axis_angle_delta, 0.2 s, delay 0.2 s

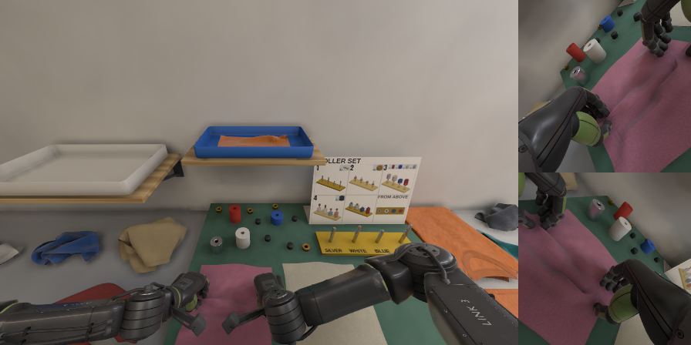R 358 -9 15, 1 0 -100, 98 22 1, 32, tips 15 23 124, 21 71 125, 4 70 125, -13 71 122, -28 72 109. L 362 176 14, 2 0 -100, -96 27 -2, 10, tips 17 -42 120, 20 -64 123, 4 -70 124, -12 -71 122, -28 -72 109. Base. Head 0 32. Camera 111 1 612, 85 0 -52, 0 -100 0

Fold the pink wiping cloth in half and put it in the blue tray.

right position: 0.0 0.0 0.0; gripper: 3.2; thumb: 0.0 0.0 0.1; index: 0.0 -0.1 0.0; middle: 0.0 0.0 0.0; ring: 0.0 0.0 0.0; little: 0.0 0.0 0.0
left position: 0.0 0.0 0.0; rotation: -0.30 -0.95 0.13 0.1; gripper: 3.5; thumb: -0.2 2.2 0.5; index: 0.1 -0.7 0.2; middle: 0.0 -0.1 0.1; ring: 0.0 -0.1 0.0; little: 0.0 -0.1 -0.1
head: 0.2 0.0
